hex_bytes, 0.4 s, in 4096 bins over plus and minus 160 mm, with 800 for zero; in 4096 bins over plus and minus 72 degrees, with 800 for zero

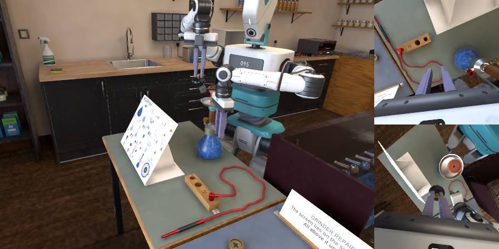R 58 242 1042, 0 100 0, 97 0 -24, 14. L 156 470 949, 1 100 0, -23 0 97, 28. Base. Camera 687, 1 42 91, 100 -3 0

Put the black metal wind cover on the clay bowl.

B42A6884A80280477FEE2800800800800800800C85800800800
